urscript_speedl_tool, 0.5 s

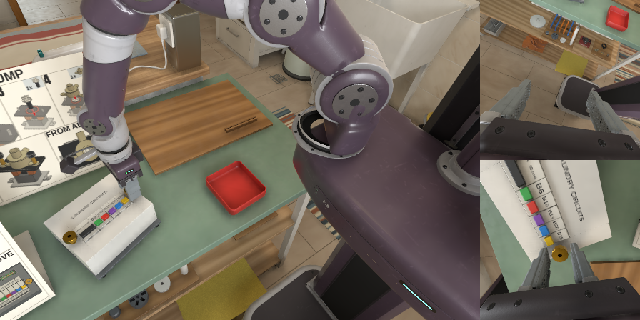R -225 588 417, 0 100 0, -67 0 74, 36. L 197 459 -80, -43 77 47, 68 -6 73, 94. Base. Camera 1489, 4 75 66, 100 -5 0

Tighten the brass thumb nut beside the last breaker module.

speedl(in_tool([0.005, -0.003, -0.026, -0.02, 0.35, -0.01]), a=5) # right
rq_move(158) # right
speedl(in_tool([0.000, 0.000, 0.000, 0.00, 0.00, 0.00]), a=5) # left
rq_move(0) # left
set_base([0.000, 0.000, 0.000])
